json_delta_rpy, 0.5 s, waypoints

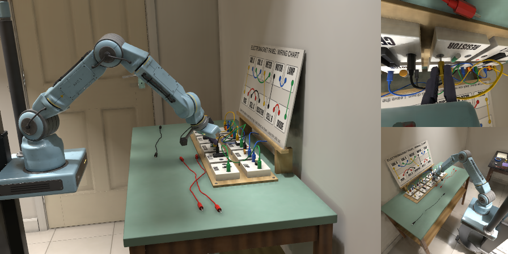R 706 -53 871, 50 28 -82, -47 88 1, 11. Base. Camera 468 -1476 1304, 11 96 -25, 99 -12 -6

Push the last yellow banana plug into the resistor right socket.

{"arm": {"position": {"x": 0.1, "y": 0.1, "z": -5.9}, "grip": 0.00}}
